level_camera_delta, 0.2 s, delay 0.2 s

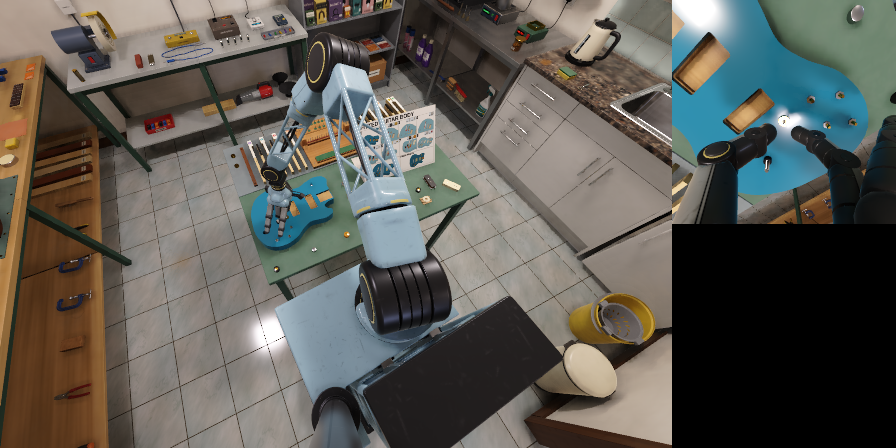R -232 1025 643, -2 100 -6, -27 -7 -96, 18, tips 0 -22 176, 30 124 157, 0 20 178, -30 124 157. Camera 1118, 0 87 49, 100 0 0

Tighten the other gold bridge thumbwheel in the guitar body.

R502509495500453500500t500500500i500500500m500500500r500499501
